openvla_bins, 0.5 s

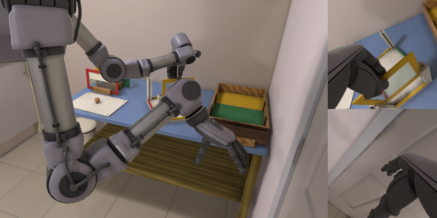R 154 149 696, 3 96 29, 97 4 -23, 96, tips 15 -12 123, 26 105 124, 5 106 125, -16 106 122, -40 102 103. L 71 -138 1229, -1 92 40, 13 40 -91, 0, tips 15 -41 122, 21 -55 125, 5 -54 124, -11 -52 121, -29 -51 110. Base. Camera 673, 4 -89 -46

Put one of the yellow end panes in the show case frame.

128 128 128 128 128 128 255 128 128 128 128 128 128 128 128 128 128 128 128 128 128 128 126 177 153 128 129 127 0 128 128 128 128 128 128 128 128 128 128 128 128 128 128 128 128 128 128
